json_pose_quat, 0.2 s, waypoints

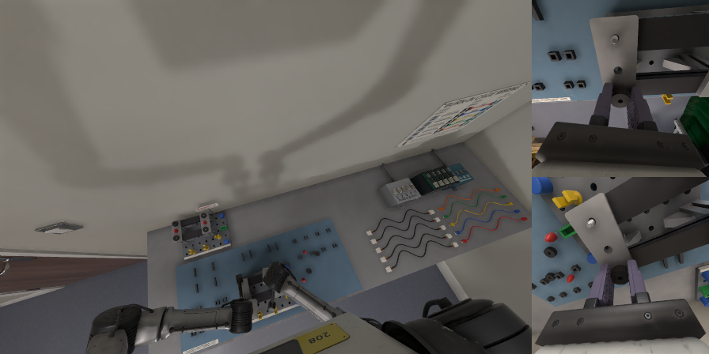R 162 -37 142, 0 0 -100, 26 96 0, 23. L 94 104 142, 0 0 -100, -26 -96 0, 25. Base. Camera 219 -18 1012, 41 -13 -90, -30 -95 0
{"right": {"position": [0.162, -0.037, 0.142], "rotation": [0.001, -0.133, -0.991, 0.000], "gripper": 0.023}, "left": {"position": [0.094, 0.104, 0.142], "rotation": [0.001, 0.991, -0.133, 0.000], "gripper": 0.025}, "base": [0.000, 0.000, 0.000]}

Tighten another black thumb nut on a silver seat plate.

{"right": {"position": [0.162, -0.037, 0.141], "rotation": [-0.003, -0.100, -0.995, 0.001], "gripper": 0.038}, "left": {"position": [0.094, 0.103, 0.142], "rotation": [0.001, 0.995, -0.101, 0.000], "gripper": 0.040}}
